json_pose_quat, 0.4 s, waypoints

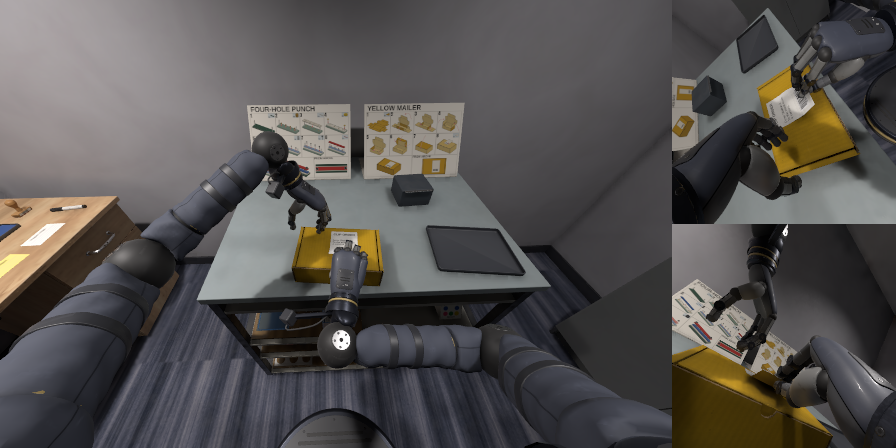R 491 -34 960, 84 -13 -53, 52 -12 85, 0, tips 15 40 124, 22 50 126, 4 52 125, -12 48 121, -27 49 109. L 565 62 983, -2 24 -97, -7 97 24, 54, tips 15 -12 124, 21 -82 126, 4 -81 125, -13 -82 122, -28 -84 110. Base. Head -2 44. Camera 132 -3 1410, 72 -2 -69, -3 -100 0
{"right": {"position": [0.491, -0.034, 0.960], "rotation": [0.360, 0.677, 0.555, 0.323], "gripper": 0.000, "thumb": [0.015, 0.040, 0.124], "index": [0.022, 0.050, 0.126], "middle": [0.004, 0.052, 0.125], "ring": [-0.012, 0.048, 0.121], "little": [-0.027, 0.049, 0.109]}, "left": {"position": [0.565, 0.062, 0.983], "rotation": [0.006, 0.037, -0.992, -0.122], "gripper": 0.054, "thumb": [0.015, -0.012, 0.124], "index": [0.021, -0.082, 0.126], "middle": [0.004, -0.081, 0.125], "ring": [-0.013, -0.082, 0.122], "little": [-0.028, -0.084, 0.110]}, "base": [0.000, 0.000, 0.000], "head": [-0.034, 0.768]}

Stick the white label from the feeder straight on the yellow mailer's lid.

{"right": {"rotation": [0.359, 0.677, 0.556, 0.323], "thumb": [0.018, 0.051, 0.120], "index": [0.020, 0.041, 0.122], "middle": [0.004, 0.050, 0.123], "ring": [-0.013, 0.047, 0.121], "little": [-0.027, 0.048, 0.110]}, "left": {"position": [0.561, 0.017, 0.976], "ring": [-0.013, -0.082, 0.121]}}
